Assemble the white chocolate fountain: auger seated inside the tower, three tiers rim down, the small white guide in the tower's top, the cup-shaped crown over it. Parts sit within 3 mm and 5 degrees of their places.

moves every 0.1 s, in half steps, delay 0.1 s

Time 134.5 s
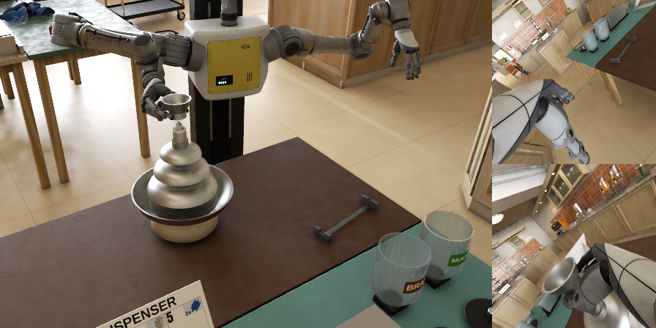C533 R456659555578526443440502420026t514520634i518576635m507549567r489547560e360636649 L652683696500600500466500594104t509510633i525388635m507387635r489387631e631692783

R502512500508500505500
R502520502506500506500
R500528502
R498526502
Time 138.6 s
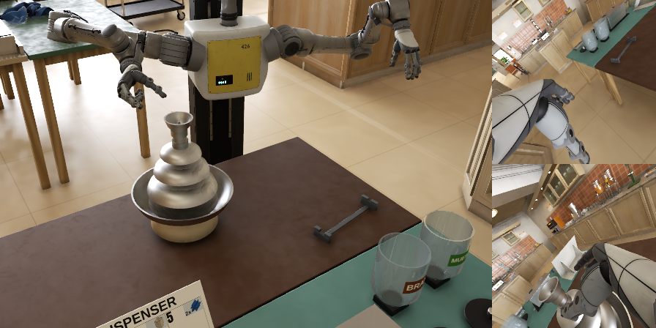C533 R435659575576532444440504420051t511505634i516597635m507547580r489543571e346643677 L652683696500600500466500594104t509510633i525388635m507387635r489387631e631692783

hold
R498498502
hold
hold
hold
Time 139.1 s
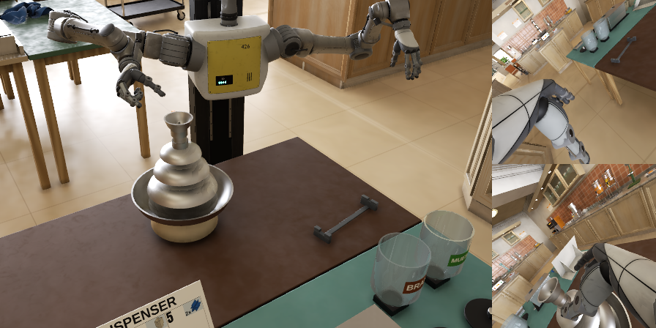C533 R435658575577532444440504420051t511505634i516597635m507547580r489543571e346643679 L652683696500600500466500594104t509510633i525388635m507387635r489387631e631692783

hold
hold
R500498502
hold
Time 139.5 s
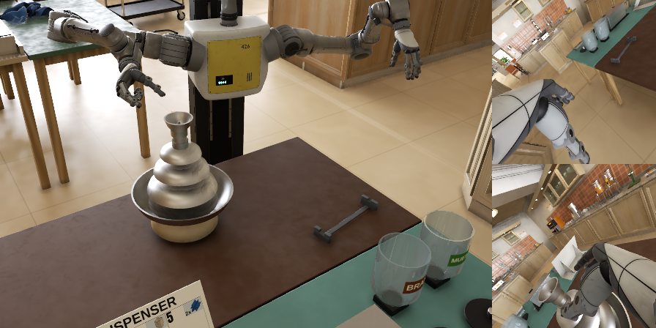C533 R435658575577532444440504420051t511505634i516597635m507547580r489543571e346643679 L652683696500600500466500594104t509510633i525388635m507387635r489387631e631692783

hold
hold
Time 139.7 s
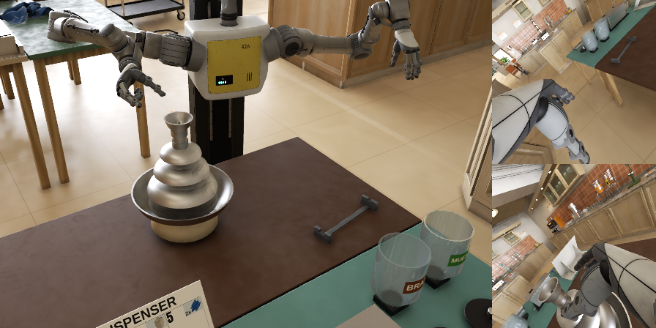C533 R435658575577532444440504420051t511505634i516597635m507547580r489543571e346643679 L652683696500600500466500594104t509510633i525388635m507387635r489387631e631692783

hold
hold
hold
R498500502
done
